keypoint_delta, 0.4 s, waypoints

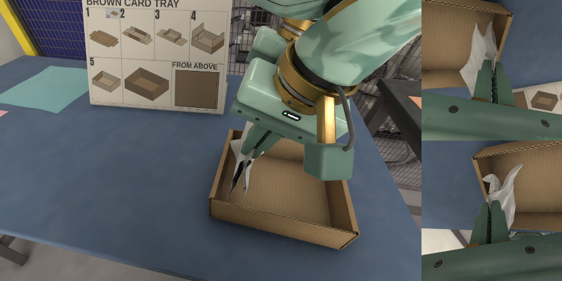R 83 219 304, -33 94 -7, 92 30 -24, 2. L 61 219 211, -24 94 25, -92 -30 25, 4. Base. Head 12 44. Camera 376, 0 70 72, 100 0 0

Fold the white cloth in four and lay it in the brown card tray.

R519540494463481510468491509 L517539494466481511471492510 B500500500
